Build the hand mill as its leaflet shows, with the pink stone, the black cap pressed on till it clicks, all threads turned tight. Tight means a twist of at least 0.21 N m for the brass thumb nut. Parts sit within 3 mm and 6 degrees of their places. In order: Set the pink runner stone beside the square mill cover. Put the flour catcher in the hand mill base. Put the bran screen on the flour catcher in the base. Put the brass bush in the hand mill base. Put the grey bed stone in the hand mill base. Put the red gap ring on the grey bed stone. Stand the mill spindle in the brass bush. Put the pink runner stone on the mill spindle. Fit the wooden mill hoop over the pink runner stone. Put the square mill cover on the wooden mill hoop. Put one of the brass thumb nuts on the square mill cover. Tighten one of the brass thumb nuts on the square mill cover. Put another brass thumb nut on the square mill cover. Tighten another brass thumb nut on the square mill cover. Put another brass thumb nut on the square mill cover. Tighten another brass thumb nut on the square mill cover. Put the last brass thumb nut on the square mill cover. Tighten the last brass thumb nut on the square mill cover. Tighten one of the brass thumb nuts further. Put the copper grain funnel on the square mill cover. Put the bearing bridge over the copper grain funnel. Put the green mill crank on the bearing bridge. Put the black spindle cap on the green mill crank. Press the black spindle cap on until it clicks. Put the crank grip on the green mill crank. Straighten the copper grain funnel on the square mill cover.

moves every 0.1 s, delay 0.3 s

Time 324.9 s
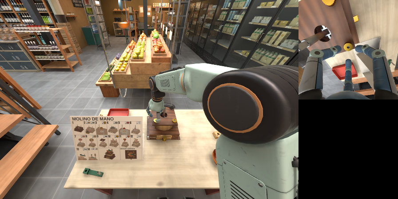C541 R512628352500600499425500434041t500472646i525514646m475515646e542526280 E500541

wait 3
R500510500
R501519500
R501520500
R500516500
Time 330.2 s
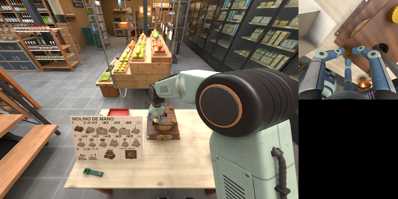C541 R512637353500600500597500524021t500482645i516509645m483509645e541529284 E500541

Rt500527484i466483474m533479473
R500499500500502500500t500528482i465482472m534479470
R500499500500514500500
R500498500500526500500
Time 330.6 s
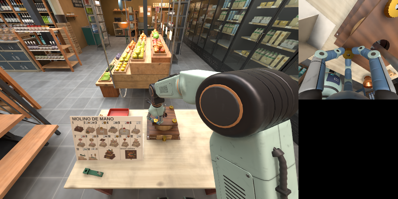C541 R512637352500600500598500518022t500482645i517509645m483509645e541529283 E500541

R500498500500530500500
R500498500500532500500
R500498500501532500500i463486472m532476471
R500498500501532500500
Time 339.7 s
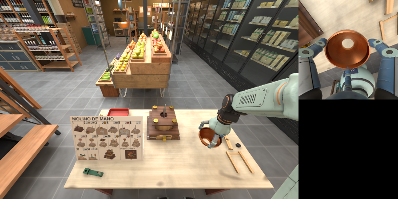C541 R587631325501600500556499417109t500435648i554530647m447530647e562515260 E500541

R466467527501497500500
R466466527500497501500
R466466527500497501500
R466467526500497501500
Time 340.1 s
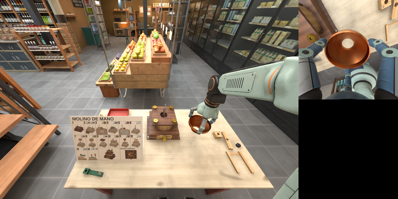C541 R571616336501600500558499419109t500435648i554530647m447530647e558515259 E500541

R465468526500498501500
R462475529500498501500
R460485531500498500500
R459493532501498500500
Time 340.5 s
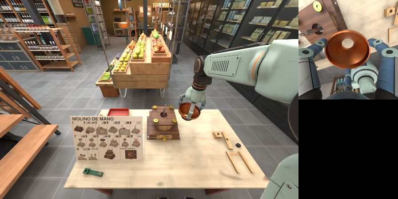C541 R556601348501600500562499422109t500435648i554530647m447530647e556516263 E500541

R462498529501498501500t500512501i483489500m517490500
R469500523
R478501517500499501500
R489500509
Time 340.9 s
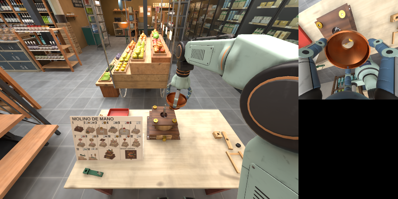C541 R538594360501600500565499424109t500435648i554530647m447530647e551522275 E500541

hold
hold
hold
R500500500
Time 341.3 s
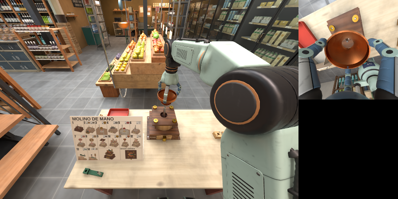C541 R528594368500600500566499425109t500434648i554529647m447529647e547528283 E500541

hold
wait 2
R500509500
R500520499
R500528499
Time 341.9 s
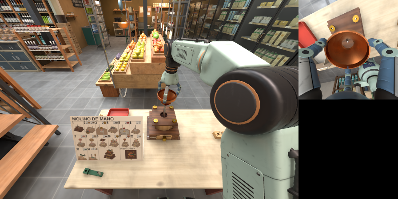C541 R528594368500600500566500425109t500434648i554529647m447529647e547528283 E500541

R500531500t500513501i483489500m516489500
R500532500
R500532501
R499530501
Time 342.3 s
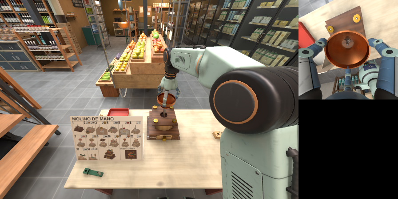C541 R528603368500600500566500425109t500434648i554529647m447529647e547528283 E500541

R499528501
R499522500
R500514500
R500507499
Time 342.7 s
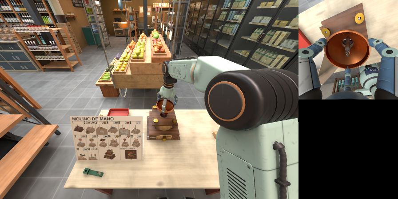C541 R528618368500600500566500425109t500434648i554529647m447529647e547530286 E500541

hold
hold
R500499500
hold
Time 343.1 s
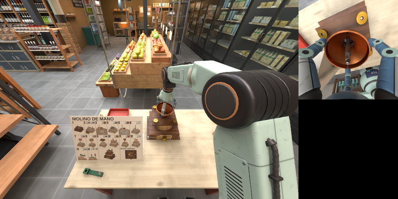C541 R528623368500600500566500425109t500434648i554529647m447529647e546532288 E500541

hold
hold
R501500500
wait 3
R499499500
R499499501
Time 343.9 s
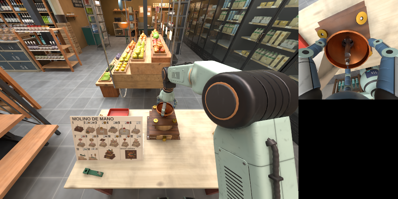C541 R528623368500600500566500425109t500434648i554529647m447529647e546532288 E500541

hold
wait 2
R500503499
R500506499i483488500m515489500
hold
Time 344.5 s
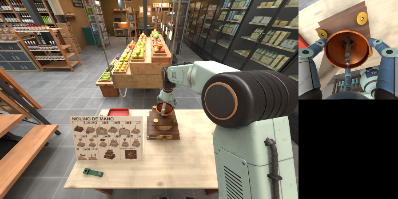C541 R528623368500600500566500425109t500434648i554529647m447529647e546532288 E500541

hold
hold
R499502500
R498505500
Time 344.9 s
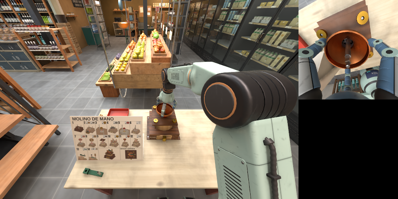C541 R528625368500600500566500425109t500434648i554529647m447528647e546532288 E500541

hold
hold
R499500500
hold
Rt500510501i488491500m512492500
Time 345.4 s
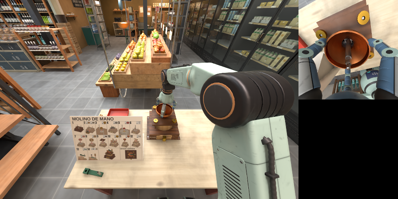C541 R527626368500600500566500425109t500434648i554529647m447529647e546532289 E500541

Rt500503500i496497500m504497500
Rt500499500i501501500m499500500
Rt500497500i502502500m497501500
Rt500495500i504502500m495502500
Rt500497500i504503500m494504500
Rt500499500i503503500
Rt500501500m498503500
Ri500501500
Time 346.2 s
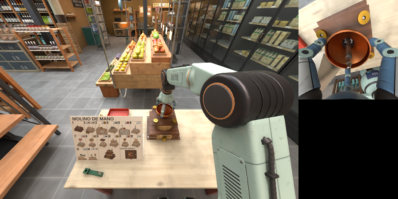C541 R527626368500600500566500425116t500431647i557531647m444530647e546532289 E500541

hold
R500501500t500501500
hold
Rt500501500
R500497500t500506500i495498500m504498500
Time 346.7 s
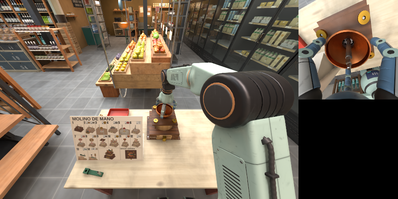C541 R527626368500600500566500425122t500430647i560534647m441534647e546532289 E500541

R500487500t500511500i490495500m509495500
R501474500t500511500i490495500m509495500
R506462498t500496500i501501500m509495500
R513455496500499500500m509495500
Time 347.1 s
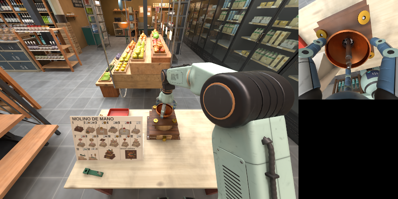C541 R527625368500600500566500425117t500434647i558533647m442533647e546532289 E500541

R528465493500496500500t500491499m510495500
R541481489500495500500m510495500
R549498487499494500500i501500500m510494500
R550510487499492499500m510494500
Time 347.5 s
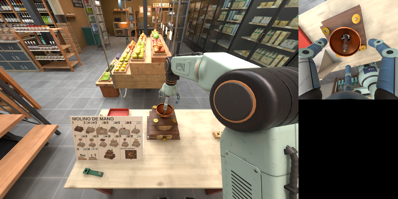C541 R532609367500600501567501426107t500433647i555532647m453527647e548528284 E500541

R548520488500492499500t500510500i496497500m503498499
R547525488500492499500t500518500i486492500m509495497
R546526488500491500500t500515500i492496500m503498500
R547526488500490500500t500512500i490495500
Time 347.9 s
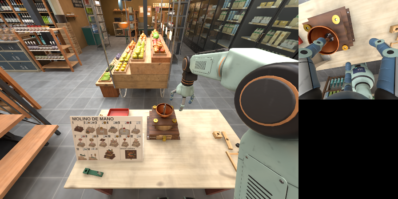C541 R553609362500600500574500433100t500431647i557533647m465520647e555524278 E500541

R547527488500490499500t500508500i490494500m500500501
R546527488500491499500t500507500
R546526488500491499500t500512500i490494500
R546526489500490499500t500502500i498499500m503499500
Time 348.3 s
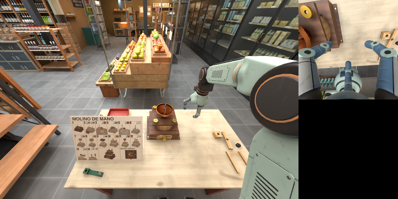C541 R574621357499600500583501444077t500450647i546527647m469518647e561524278 E500541

R546527488500490499500t500508499i490494498m510494498
R546527488500490499500t500505500i495497500m499500500
R546526488500490499500t500505500m497501500
R547527488500491499500t500504499i496498499m500500499
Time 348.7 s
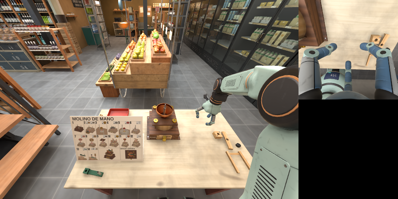C541 R594633352499600500590501457063t500458647i536521647m470518646e568526280 E500541

R546526489500492499500t500501500i499500500m498502501
R546526488500492499500
R547527488500492499500
R546527488500493500500i501500500
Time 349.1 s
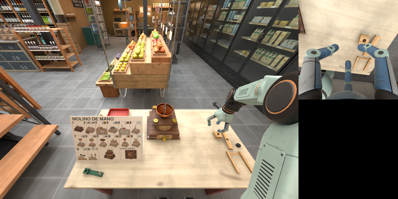C541 R614645347500600500595500470053t500465646i530517646m471516646e577531285 E500541

R543525489500494500500m499500500
R540524489500495499500
R530521492500497499500
R518517496500498499500
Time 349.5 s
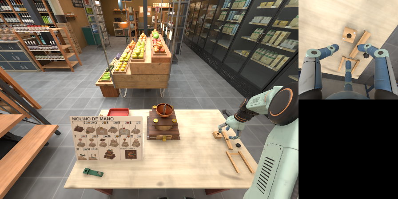C541 R635656343499600500598501481055t500464647i531518646m470518647e589539289 E500541

R507509498
R502503499
hold
hold
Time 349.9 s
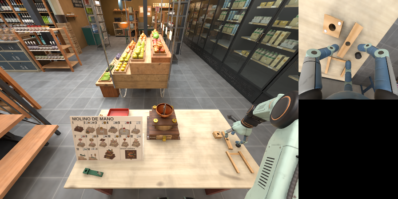C541 R646665340500600499599500486055t500464647i531518646m469518647e598547291 E500541

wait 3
R500508500t500505500i496498500m505497500
R500516500
R499522500i496498500
R499522500501501500500t500502500i497498500m504498499
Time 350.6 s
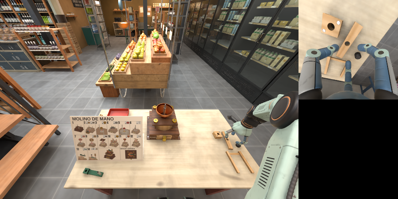C541 R646665340500600500599500486055t500464647i531518646m469518647e599547291 E500541

R500518500t500507498i491495497m509494496
R500513500500500500500t500501500i499500500m500500499
R500507500m498501501
Rt500497501m495503502
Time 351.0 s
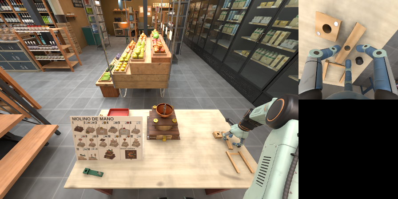C541 R646673340500600500599500485045t500469646i527515646m474515647e601552293 E500541

hold
hold
Rt500505500i497498500m504497500
Rm504497500
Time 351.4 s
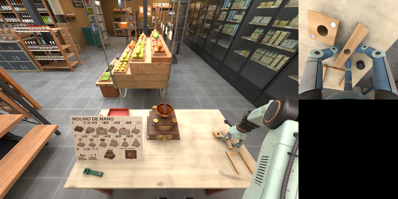C541 R646677340500600500599500485042t500471646i525515646m475515646e602554294 E500541

Rt500505500i496498500m504497500
Rt500501500i496498500m505497500
Rt500499500i496497500m500500499
Rm499500500
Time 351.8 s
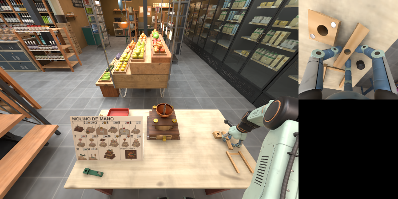C541 R646677340500600500599500485038t500473647i523514646m477513647e602554294 E500541

Ri496497500
Ri496497500
Rt500502500i500499500m501499500
Rt500515494i486491492m517491492
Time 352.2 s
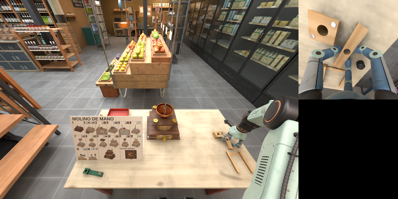C541 R646677340500600500599500485036t500472647i520512647m477513647e602554294 E500541

Rt500527487i472483480m531482481
Rt500534480i465478469m536478471
Ri473479475m526480477
Rt500535479i479480481m520482482
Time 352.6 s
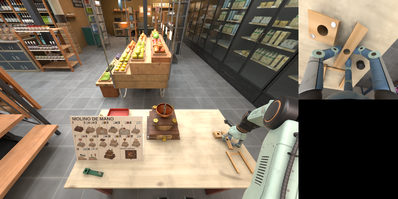C541 R646677340500600500599500485026t500474647i514511645m484511644e602554294 E500541

Ri481481483m519482484
Rt500535480i481480482
hold
R500493500
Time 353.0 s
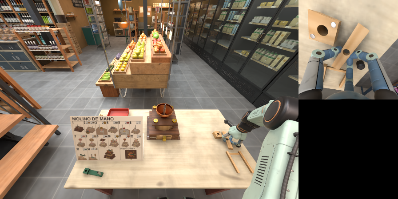C541 R646677340500600500599500485015t500474646i504509640m494509639e602554294 E500541

R500482500
R495470501500499500500i481478481m519481483
R488460503500497500500
R476459506499494500500t500535479i482478481m518480483
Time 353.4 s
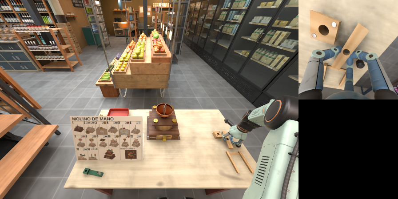C541 R646675340500600500599500485015t500474646i504509640m494509640e601553294 E500541

R465464510498490501500
R459470512498487501500
R457472513498484501500i483477482m518480484
R456472513498482501500
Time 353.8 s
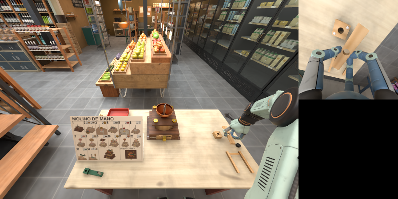C541 R638658342500600500600500492015t500474646i504509640m494509640e595544290 E500541

R457473513498481501500
R456473513497480502500
R456473512497479502500m516480484
R456472513498478502500
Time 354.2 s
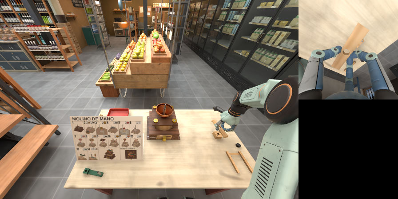C541 R620646347500600497599500517015t500474646i505509641m494508640e583535287 E500541

R457472513498478503500
R457473513497477503500t500536478i484477482m516479484
R457473513497477503500
R457473512497477503500
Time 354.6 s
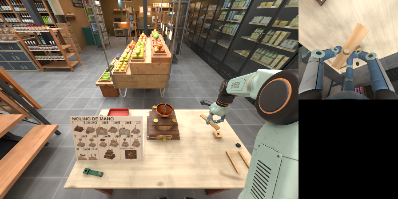C541 R600634352500600493588503548015t500474646i505509641m494508640e573530285 E500541

R456472513498477503500i485477483m515479485
R457473513498477504500
R457473513497477504500
R457475513497478504500
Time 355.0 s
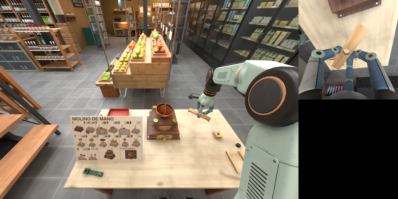C541 R581621357499599489566509575015t500474646i505509641m494508640e565528284 E500541

R456476513498479504500t500537477i486476483m514479485
R454480513498480504500
R451486514498480504500
R452493514498481504500i486476484m513479486
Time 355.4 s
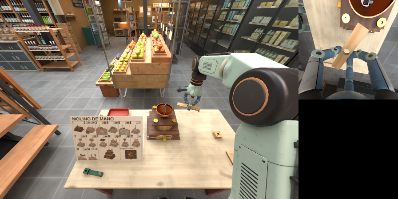C541 R562610362499599485536514592015t500474646i505509641m494508640e559529286 E500541

R453497514498484504500
R460498512499488503500
R470499509500492502500i487475485m512478487
R481499505500495502500
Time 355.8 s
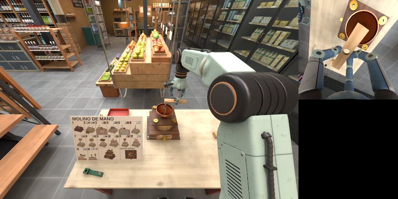C541 R540604368498598482506518598015t500474646i505508641m494508640e552534292 E500541

hold
R499500500
hold
Rt500537476i489475484m512478486
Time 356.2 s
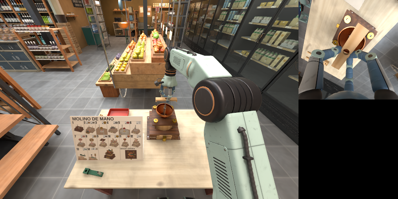C541 R529604371498598481495519598015t500474646i504508641m493508641e546540297 E500541

hold
hold
Ri490475485m511478487
hold
hold
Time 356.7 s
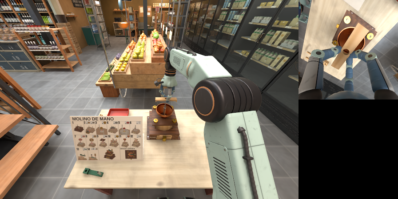C541 R529604371498598481495519598015t500473646i504508641m493508641e546540297 E500541

R501510501502500499500t500538476i491475486
R501519501503499499500
R501522501503499499500
R501522501503500499500i492475487m510478488
R500520500
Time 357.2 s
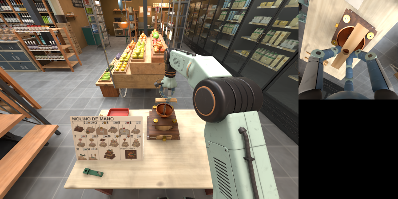C541 R529607371498598482495518598015t500473646i504508641m493507641e546540297 E500541

R500519500
R500516500
R500514500
R500508500
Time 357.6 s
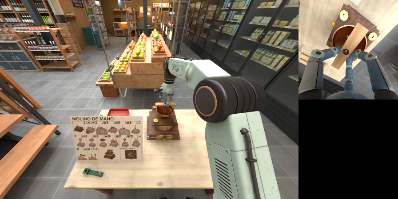C541 R529616371499599485495515599015t500473647i505507641m493507641e546539296 E500541

Rt500539475m509477488
hold
hold
R500501500
